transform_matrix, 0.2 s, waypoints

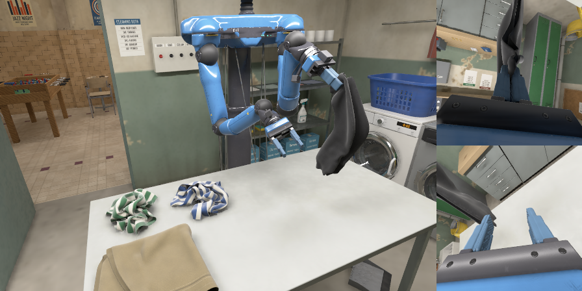R 604 5 1090, 84 20 -50, -2 -91 -41, 60. L 669 112 1328, 75 34 -56, -41 91 1, 7. Base. Camera 1395 -415 1476, -91 16 -39, 19 98 -3
right matrix: 0.540 -0.020 0.841 0.604 -0.351 -0.914 0.204 0.005 0.765 -0.406 -0.501 1.090; gripper: 0.060
left matrix: -0.514 -0.408 0.755 0.669 -0.223 0.913 0.342 0.112 -0.828 0.007 -0.560 1.328; gripper: 0.007
base: 0.000 0.000 0.000

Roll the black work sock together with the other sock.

right matrix: 0.526 0.107 0.844 0.604 -0.220 -0.941 0.256 0.032 0.821 -0.320 -0.472 1.087
left matrix: -0.514 -0.409 0.754 0.669 -0.223 0.913 0.342 0.112 -0.829 0.007 -0.560 1.328; gripper: 0.005
